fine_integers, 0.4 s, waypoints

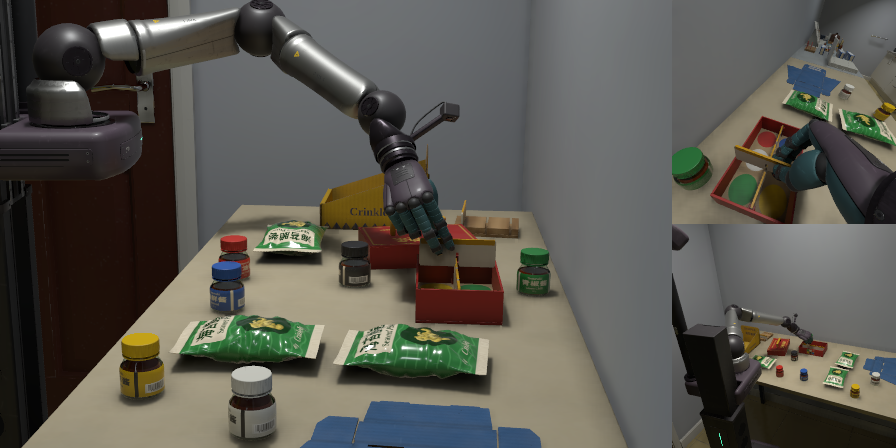R 657 -224 84, 41 -9 -91, -14 -99 4, 0, tips 16 37 124, 25 51 126, 6 51 125, -11 43 56, -22 42 51. Base. Camera 472 -1602 458, 2 97 -24, 100 -2 0
65681,-22354,8443,29940,-1913,6602,0,1593,3717,12450,2477,5078,12575,578,5107,12539,-1055,4294,5623,-2186,4153,5139,0,0,0

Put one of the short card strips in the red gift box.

65643,-22415,6682,29939,-1908,6603,0,1763,4696,12159,2312,4580,12390,547,4632,12311,-1078,4327,5605,-2143,4153,5141,0,-23,0
